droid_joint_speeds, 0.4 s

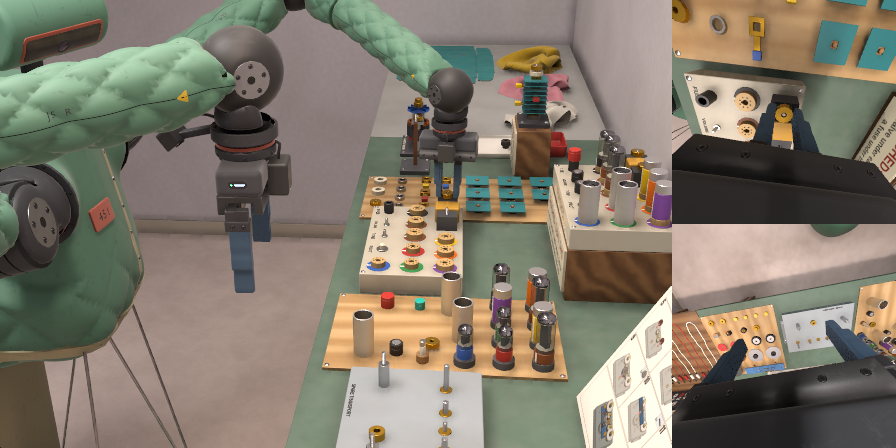R joints 15 118 5 116 124 -96 25, 508 -539 347, 0 0 -100, 0 100 0, 110. L joints 124 45 -129 106 -70 72 130, 757 264 83, 0 0 -100, 99 -17 0, 23. Torso joints 487. Base. Camera 676 -1408 793, -8 90 -42, 100 7 -3

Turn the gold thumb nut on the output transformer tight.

[0.00, 0.00, 0.00, 0.00, 0.00, 0.00, 0.00, 0.00, -0.14, 0.07, 0.20, 0.00, -0.10, 0.12, -1.92, 1.00, 0.000, 0.000, 0.000, 0.000]
